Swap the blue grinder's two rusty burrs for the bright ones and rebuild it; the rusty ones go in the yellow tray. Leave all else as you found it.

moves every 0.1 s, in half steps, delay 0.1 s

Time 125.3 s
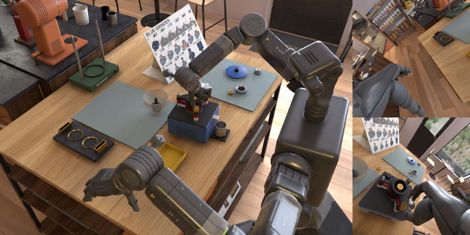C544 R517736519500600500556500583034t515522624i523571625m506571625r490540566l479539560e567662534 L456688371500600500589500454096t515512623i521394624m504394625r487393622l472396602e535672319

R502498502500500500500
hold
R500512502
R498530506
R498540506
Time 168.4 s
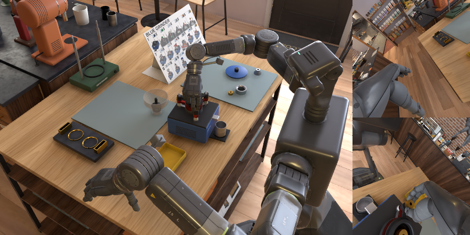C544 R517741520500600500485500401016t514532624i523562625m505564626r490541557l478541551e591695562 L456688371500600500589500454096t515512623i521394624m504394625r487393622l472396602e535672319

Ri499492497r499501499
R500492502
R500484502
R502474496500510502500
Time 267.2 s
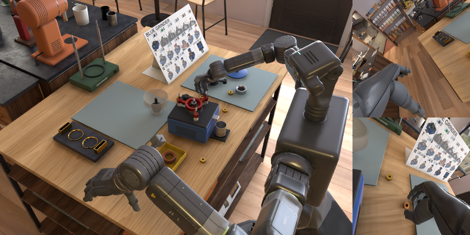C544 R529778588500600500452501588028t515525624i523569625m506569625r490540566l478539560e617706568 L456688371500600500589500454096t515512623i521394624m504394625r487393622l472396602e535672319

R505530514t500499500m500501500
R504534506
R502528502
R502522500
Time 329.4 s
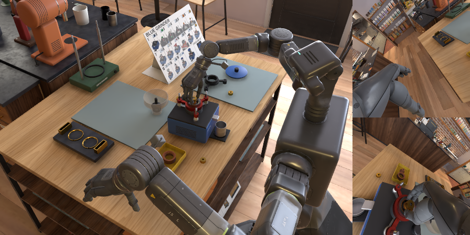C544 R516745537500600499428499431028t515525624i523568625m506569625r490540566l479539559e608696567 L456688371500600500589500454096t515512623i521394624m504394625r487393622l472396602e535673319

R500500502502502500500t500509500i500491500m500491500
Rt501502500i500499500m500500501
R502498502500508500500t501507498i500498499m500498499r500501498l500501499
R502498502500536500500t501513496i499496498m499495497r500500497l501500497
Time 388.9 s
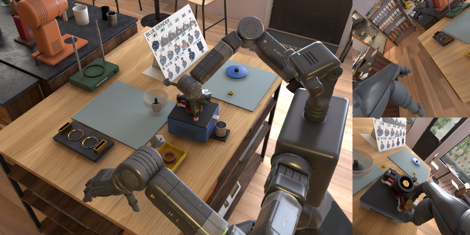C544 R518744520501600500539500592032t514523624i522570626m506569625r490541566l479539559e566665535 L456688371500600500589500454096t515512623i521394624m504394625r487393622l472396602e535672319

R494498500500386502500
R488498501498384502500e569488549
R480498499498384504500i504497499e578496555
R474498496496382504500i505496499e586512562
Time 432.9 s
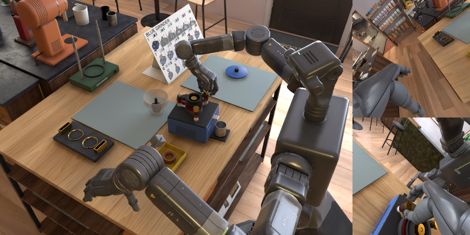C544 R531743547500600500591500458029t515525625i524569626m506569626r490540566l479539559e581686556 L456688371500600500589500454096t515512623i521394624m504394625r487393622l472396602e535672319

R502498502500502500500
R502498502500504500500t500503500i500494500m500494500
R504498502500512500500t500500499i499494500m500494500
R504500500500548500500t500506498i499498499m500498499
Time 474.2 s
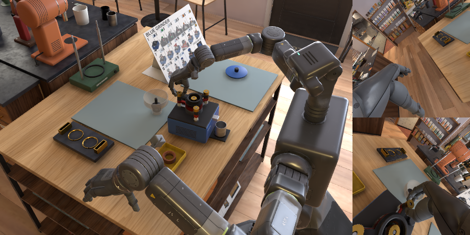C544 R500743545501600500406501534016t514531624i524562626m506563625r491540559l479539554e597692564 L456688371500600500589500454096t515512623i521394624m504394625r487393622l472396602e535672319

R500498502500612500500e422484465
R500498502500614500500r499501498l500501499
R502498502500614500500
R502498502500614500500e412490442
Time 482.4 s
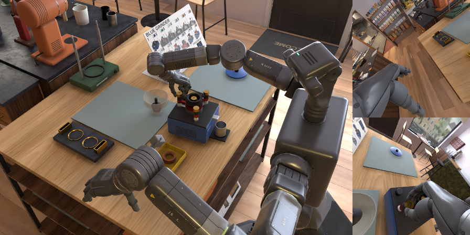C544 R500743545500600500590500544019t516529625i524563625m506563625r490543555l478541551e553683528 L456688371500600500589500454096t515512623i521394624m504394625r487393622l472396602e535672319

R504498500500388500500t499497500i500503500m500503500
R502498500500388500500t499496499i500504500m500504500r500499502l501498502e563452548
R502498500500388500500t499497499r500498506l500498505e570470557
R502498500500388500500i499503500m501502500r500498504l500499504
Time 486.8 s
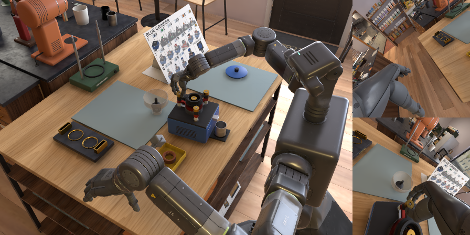C544 R500743545499600499446500584016t514531624i524563625m506562625r490541556l478541551e586691559 L456688371500600500589500454096t515512623i521394624m504394625r487393622l472396602e535672319

R502500502500614496500e410482436
R502500502500614496500e415460426 Le500502500
R504500502500616496500e420450415
R504500502500616498500e424462413
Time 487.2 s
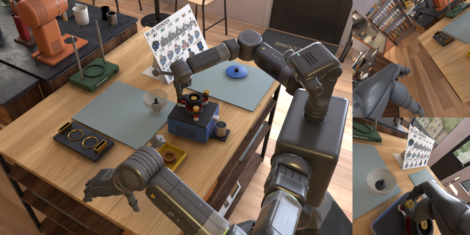C544 R500744545499600500518501598016t514531624i524563625m506562625r490543556l478541551e569687547 L456688371500600500589500454096t515512623i521394624m504394625r487393622l472396602e535672319

R504498502500614500500e431494422
R504498502500608500500e441520432
R504500502500596498500e447522433
R504500502500560500500
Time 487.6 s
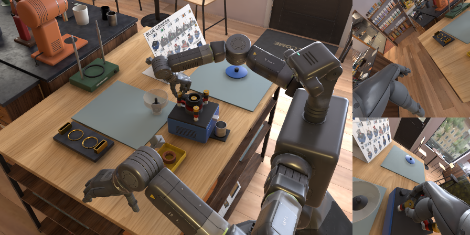C544 R500744545500600500586500551016t514531624i524563625m506562625r490543556l478541551e554685529 L456688371500600500589500454096t515512623i521394624m504394625r487393622l472396602e535672319

R504498500500524500500
hold
hold
Rt503515495m500495498
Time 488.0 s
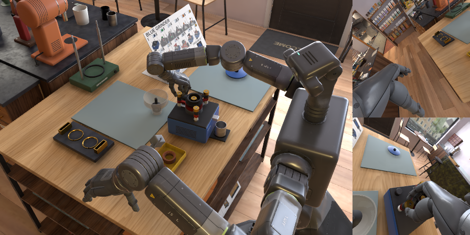C544 R500743545500600501594500534016t515531624i524563625m506561625r490543556l478541551e552686527 L456688371500600500589500454096t515512623i521394624m504394625r487393622l472396602e535672319

Rt502507498i499497499m500498499
R504498502498490500500t500499500i500501500m500501500
R504498502498454500500e519466517
R502498502500414500500t500499500i500502500m500502500
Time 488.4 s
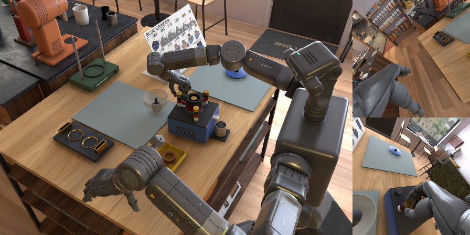C544 R500744545500600500592500539019t515529624i524564625m506562625r490543556l478541551e552685527 L456688371500600500589500454096t515512623i521394624m504394625r487393622l472396602e535672319

R504498500500388500500t500499500i500502500m500502500
R504498500500382500500t499497500i500503500m500503500e561440548
R504498500500380500500t499497500m500503500
R502498500498378500500e579476567
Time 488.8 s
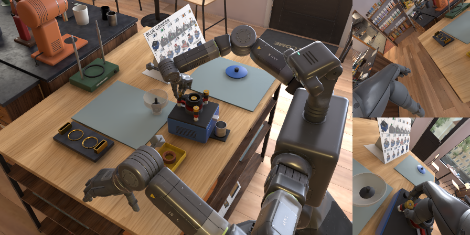C544 R500744545500600500541500591024t515526624i524566625m506565625r490543556l478541551e562674535 L456688371500600500589500454096t515512623i521394624m504394625r487393622l472396602e535672319

R502498500498380500500i500501500m500502500r500499502l501498502
R502498500498380502500i500501500m500502500r500498506l500498505
R502498500500378502500i500501500r500499504l500499504
R504498500500380500500i500501500r500499503l500499503e592514558
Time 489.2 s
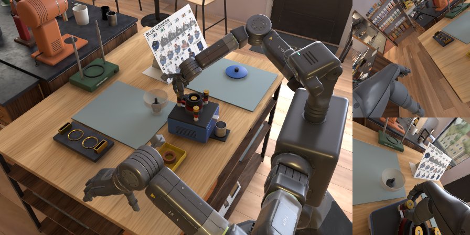C544 R500744545500600500461500592028t514525624i524568625m506568625r490541560l478539554e578671549 L456688371500600500589500454096t515512623i521394624m504394625r487393622l472396602e535672319

R504498502500384500500r500498504l500500502
R502498502498394500500t501500500e571524539
R500498502498404502500r500499503l501500502
R500498504498414502500r500500502
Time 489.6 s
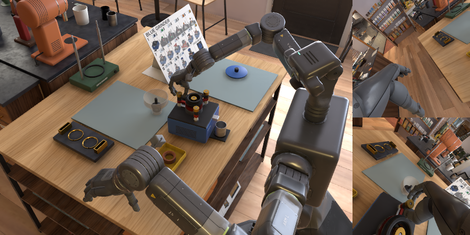C544 R500743544501600501408501538029t515525624i524569625m506569625r490539564l478539557e594675559 L456688371500600500589500454096t515512623i521394624m504394625r487393622l472396602e535672319

R500500504498420502500l500500502
R500500504498422500500r500501501l500500502e511556517
R500500504498420500500e497576516
R502500502498418500500e483586509
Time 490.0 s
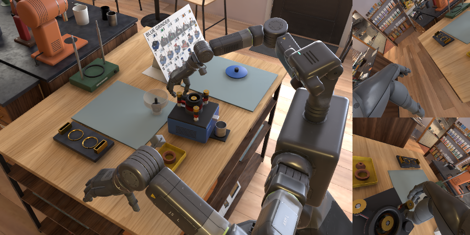C544 R500743545500600501401500484029t515525624i524569625m506569625r490540566l479539559e599683563 L456688371500600500589500454096t515512623i521394624m504394625r487393622l472396602e535672319

R502500502500410500500e464588498
R502500502500398500500e439576484
R502500502498406500500
R500498500498444502500
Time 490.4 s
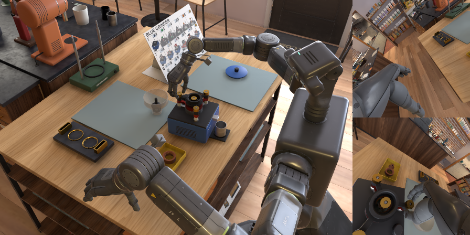C544 R500744545500600500435500424029t515525624i524569625m506569625r490540566l479539560e590701562 L456688371500600500589500454096t515512623i521394624m504394625r487393622l472396602e535672319

hold
hold
hold
R502498500500500500500
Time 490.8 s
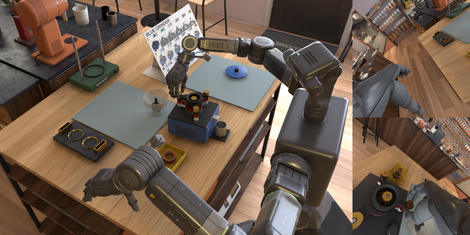C544 R500743545500600500442500419029t515525624i524569625m506569625r490540566l479539560e588702561 L456688371500600500589500454096t515512623i521394624m504394625r487393622l472396602e535672319

Rt500502500i500499500m500499500
Rt500508500i500493500m500493500
R502498502500502500500t500503500i500497500m500498500
Rt500506498m500499499r500500499l500500499
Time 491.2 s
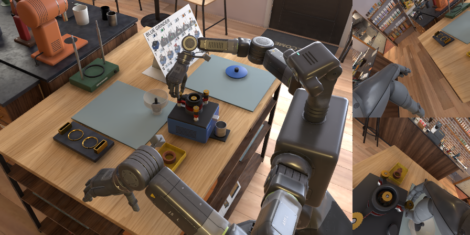C544 R500743545500600500442500419022t515528625i524565625m506565625r490540566l479539560e587702561 L456688371500600500589500454096t515512623i521394624m504394625r487393622l472396602e535672319

R502498500500508500500t501511497i499498499m500498499r500500497l500500497
R502500500500538500500t501516495i499495498m500495498l501500497
R502498500502576500500m500495498r500500497l501501497e560478522
R502498500500594500500t502515495i499494498m500494498r500500497l501501498
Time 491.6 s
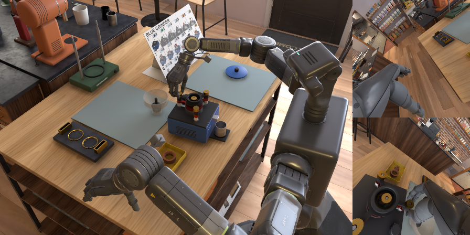C544 R500744545501600500424501435017t515531623i523564624m506564624r491540563l479539556e593700563 L456688372500600500589500454096t515512623i521394624m504394625r487393622l472396602e535672319

R502496498500594502500i499494499l500500498
R500498500500588502500t502514496r500500497l500500498e528464506
R500498500500586502500l500500498
R500498500498588500500r499501497l500501498e498460496
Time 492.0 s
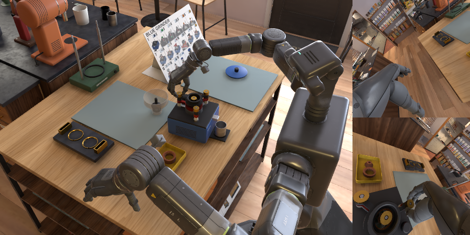C544 R500744545500600501401501484017t515531623i523563625m506564624r491540560l479540554e600695565 L456688371500600500589500454096t515512623i521394624m504394625r487393622l472396602e535672319

R500498500498590500500
R500498500500596500500
R500498500500606500500r500501498l500501499e446472478
R500498502500614500500
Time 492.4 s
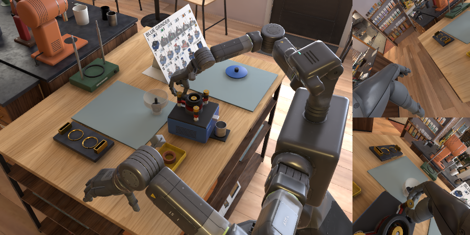C544 R500744545500600500411500545017t515531624i523563625m506564624r490541557l478541552e597689564 L456688371500600500589500454096t515512623i521394624m504394625r487393622l472396602e535672319

R500498502502620498500
R500498502502622498500r500502499l500500499e402486446
R500498504500622498500
R502498504500622498500
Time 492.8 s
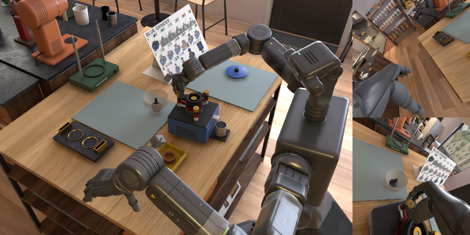C544 R500744545499600500480500598017t515531624i523563625m506563624r490543556l478542551e577685553 L456688371500600500589500454096t515512623i521394624m504394625r487393622l472396602e535672319

R504500504500622498500e411494426
R504500502500624496500e418468413
R504498502500622498500e420472409
R504498502500618498500
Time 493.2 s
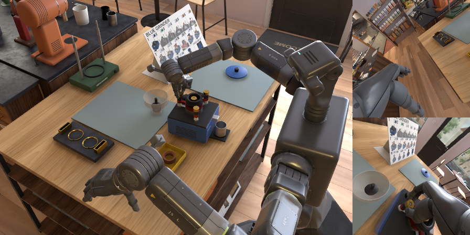C544 R499744545500600500558500581017t515531624i523563625m506563624r490543555l478541551e561682538 L456688371500600500589500454096t515512623i521394624m504394625r487393622l472396602e535672319

R506498502500610498500e441526432
R506498502498588500500t503516495i499494498m500493497e454520441 Le500498500
R506496502500548500500 Le496508498
R506498500500516500500
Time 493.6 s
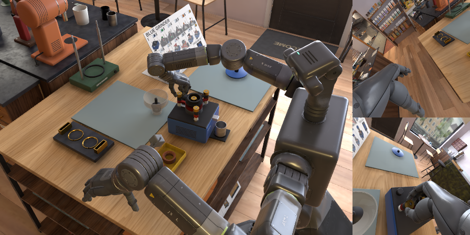C544 R499744545500600500593500537017t515531624i523562625m506563624r490543555l478541551e553685529 L456688371500600500589500454096t515512623i521394624m504394625r487393622l472396602e535671319

hold
hold
R504498500498498500500t502513496i499496499m500495498
R504498500498490500500t501505499i500498500m500498500
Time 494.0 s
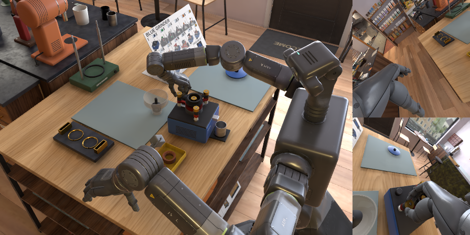C544 R499744545500600501594500534017t515531624i523562625m506563624r490543555l478541551e552686527 L456688371500600500589500454096t515512623i521394624m504394625r487393622l472396602e535672319

R504498502498456500500t500499500i500501500m500501500
R504498502500418500500t500499500m500501500e536446532
R504498502500394500500t500499500i500502500m500502500
R504498500500388498500t500498500i500502500m500503500
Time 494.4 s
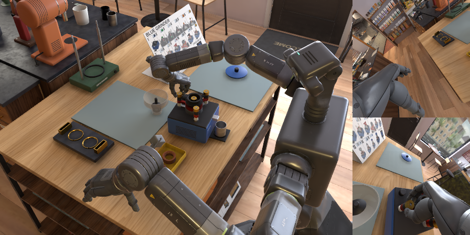C544 R500744545500600501576500565021t515528624i523564625m506564624r490543555l478541551e556681531 L456688371500600500589500454096t515512623i521394624m504394625r487393622l472396602e535672319

R504498500498388498500
R504498500498390500500m500501500
R504498500498390500500
R502498500500390502500
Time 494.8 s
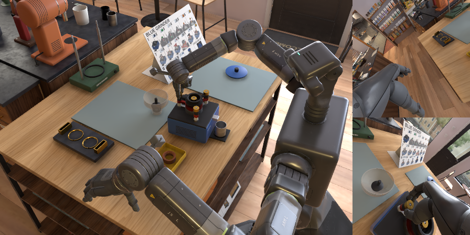C544 R500744545500600500510500600025t515526624i523566625m506567624r490543555l478541551e568672541 L456688371500600500589500454096t515512623i521394624m504394625r487393622l472396602e535672319

R502498500500390502500t500499500i500502500m500501500r500499502l500499501
R502498500500392500500r500498506l501498505
R504498500498390500500i500502500m500502500r500498504l501499504
R502498502498392500500m500501501r500497504l501499506e579524547
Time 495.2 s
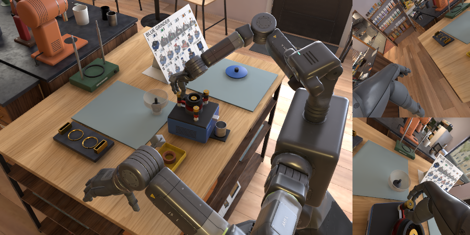C544 R500744545501600500431500573027t515526624i523568625m506568624r490541560l479540554e588673555 L456688371500600500589500454096t515512623i521394624m504394625r487393622l472396602e535672319

R502500502498402502500m500501501r500498504
R502500502498410502500t500499500l500499504
R502500504498416500500r500500502l500500502
R500498504498420500500i500501500r500500502
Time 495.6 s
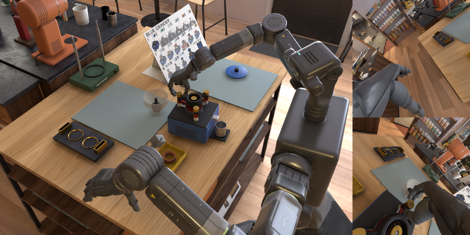C544 R500744544501600500401500517028t515525624i523568625m506569625r490539564l479539559e598678561 L456688371500600500589500454096t515512623i521394624m504394625r487393622l472396602e535673319

R500500504498422500500e511556517
R500500502500420502500r500501501e497580518
R500500504500416500500r500501501e485592509
R502500504500410500500
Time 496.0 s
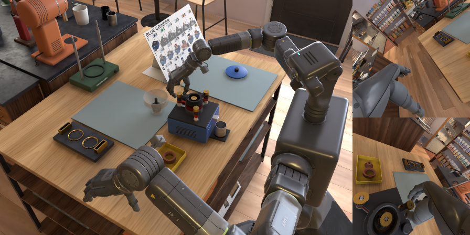C544 R500744545500600501407501463029t515525624i523569625m506569625r490540566l479539560e598692564 L456688371500600500589500454096t515512623i521394624m504394625r487393622l472396602e535673319

R502498504498402500500
R502500500498404500500
R500498498498434502500
hold
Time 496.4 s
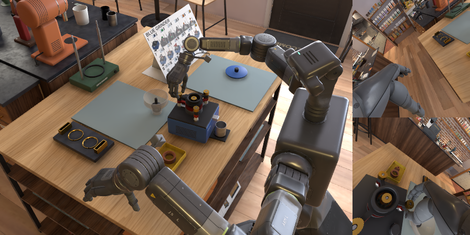C544 R500744545500600499440500420029t515525624i523569625m506569625r490540566l479539560e590699562 L456688371500600500589500454096t515512623i521394624m504394625r487393622l472396602e535673319

hold
hold
hold
Ri500501500m500499500
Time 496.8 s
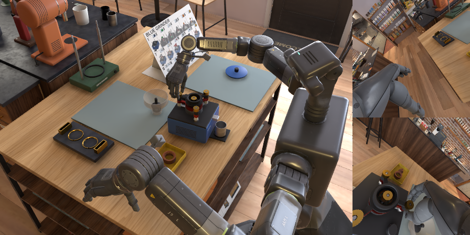C544 R500744545500600499445499417029t515525624i523569625m506569625r490540566l479539560e587700560 L456688371500600500589500454096t515512623i521394624m504394625r487393622l472396602e535673319

Rt500505500i500496500m500494500
R502498502502502500500t500510500i500490500m500490500
Ri500490500m500495500
R502498502500510500500t500498500i500496500m500499499
R502500502500544500500t500504499i500500499m500496499
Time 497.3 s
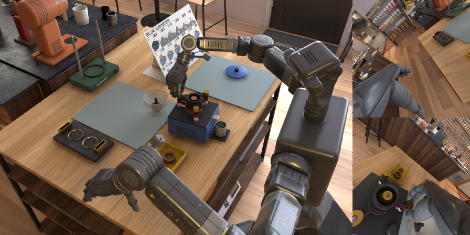C544 R500743545500600500444500417018t515529625i524562626m507563626r490540566l479539560e587699561 L456688371500600500589500454096t515512623i521394624m504394625r487393622l472396602e535673319

R502500502500580500500t501511497i499497499m499493498r500500498l500500498
R504498502500596500500t501515496i499496499m499493498r500500497l501500497e564466522
R504498500500594502500i499494498m500493497r500500497
R504498500500590502500t502514496i499493498m500492497r500500497l501501497
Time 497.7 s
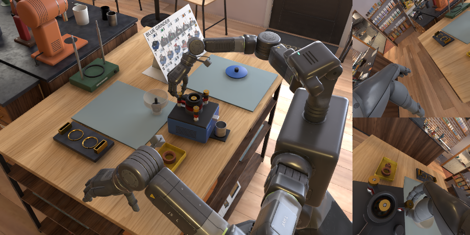C544 R500744545501600501411501455016t515531624i524563625m506562626r490540564l479539557e598694564 L456688371500600500589500454096t515512623i521394624m504394625r487393622l472396602e535673319

R502498500498586502500t502515495i499492497m500491496r500500497
R502498500498586500500t503516495r500500497l500500498e502456494
R502498500500590500500r500500497l500500498
R502498500500594500500l500500498
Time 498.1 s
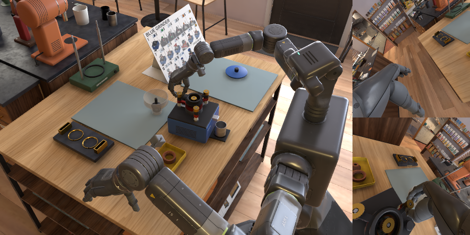C544 R500744545500600500400500505016t513531624i524562625m506562626r490540561l479540555e600689564 L456688371500600500589500454096t515512623i521394624m504394625r487393622l472396602e535673319

R502498500500600500500r500501497l500501498e450470477
R502498500500606500500
R500498500502610498500
R500498500502612498500t504516495i498492498r499501499l500501499e411488452
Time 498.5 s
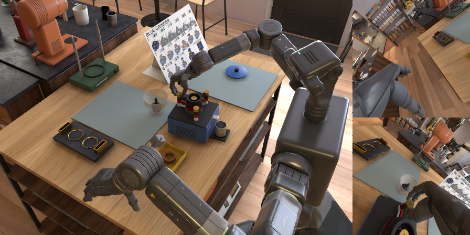C544 R500744545500600499424500566016t515531624i525562625m506562626r491541557l479541552e591683560 L456688371500600500589500454096t515512623i521394624m504394625r487393622l472396602e535672319

R502498502500610498500
R502498502500612498500e412498442
R502498502500612498500r500502499
R502498502502612498500e421502433
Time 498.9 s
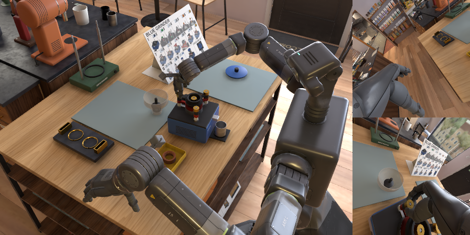C544 R500744545499600499489501599016t516531624i524562625m506561625r490542557l478542551e575682551 L456688371500600500589500454096t515512623i521394624m504394625r487393622l472396602e535673319

R502500500500612498500e423496425
R502498500500612498500e427496421
R502498502500608498500e437510426
R502498502500604498500
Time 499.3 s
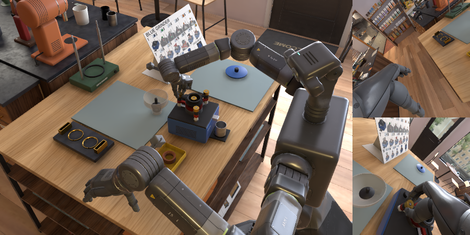C544 R500744545499600500561500580016t515531624i524561625m506561625r490543556l478542551e561681537 L456688371500600500589500454096t515512623i521394624m504394625r487393622l472396602e535672319

R504498500498586500500e454530445 Le498502500
R504498498498550500500
Rt507517495i499496498m498487495
hold
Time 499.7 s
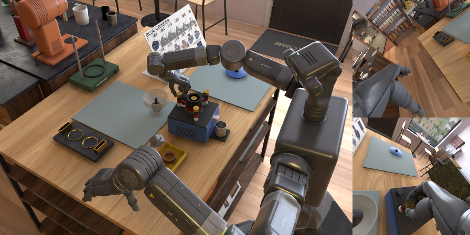C544 R500744546500600501594500535017t514530624i523559624m507565626r490543556l478542551e552686527 L456688372500600500589500454096t515512623i521394624m504394625r487393622l472396602e535673319

hold
Rt503514496i499497499m499490496
R504498494496492500500t500505499i500499500m500496499
R504498494496454500500t499500500i500501500m500501500
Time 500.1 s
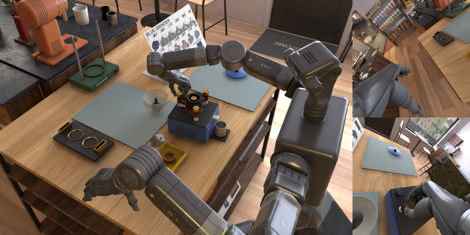C544 R500744546500600502594500535017t516530624i523559624m507564626r490543556l478542551e552685528 L456688371500600500589500454096t515512623i521394624m504394625r487393622l472396602e535673319

R504498496498414498500t499499500i500501500m500502500e540446533
R504498496498388498500t498498500i500501500m500503500
R504500498498380498500t498498500i500501500m500503500
R504500498498378500500t498496500i500504500m500505500r500499501l500500501e570448553
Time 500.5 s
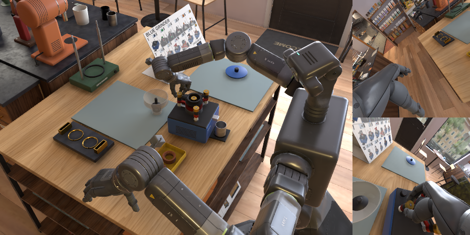C544 R500744545500600501559499580022t516527625i523563625m507566626r490543556l478542551e562675536 L456688371500600500589500454096t515512623i521394624m504394625r487393622l472396602e535673319

R504498500498378500500i500506500m499503499r500498504
R504498500498380500500t500498500r500499503l501498505e585486569
R502498500500380500500r500499506l500499503
R502498500500380500500i500501501m500499500l501497504
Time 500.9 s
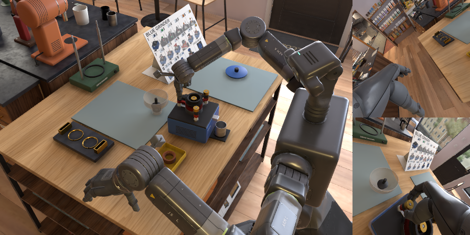C544 R500744545500600500480500598030t515524625i524568625m506570626r490542559l479540554e578671549 L456688371500600500589500454096t515512623i521394624m504394625r487393622l472396602e535673319

R502496500500380500500r500500504l501498503
R502498502498386500500r500500502e588522552
R502498502498394502500r500500502
R502498506498404502500t497501500l500501501
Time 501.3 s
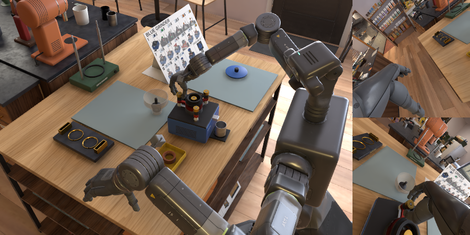C544 R500744544501600500421501562030t518524625i524569626m506569626r490541564l479538558e590674557 L456688371500600500589500454096t515512623i521394624m504394625r487393622l472396602e535673319

R505500508500412502500t494501500
R503500512500420500500t492500500r500499501l500501501
R500500506498422500500e513554517
R498500504498420500500e497576516
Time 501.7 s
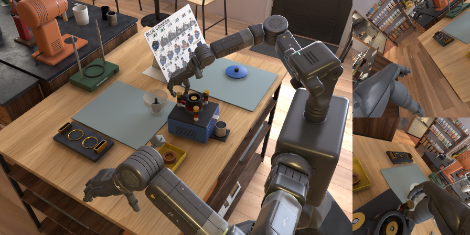C544 R500744545500600501400501498028t514525625i524569626m506569626r490540566l479539559e599683563 L456688371500600500589500454096t515512623i521394624m504394625r487393622l472396602e535673319

R500500502498416500500t501500500e485588509
R502500502500408500500e462588499
R502498502500398500500e441576484
R502502502500388500500
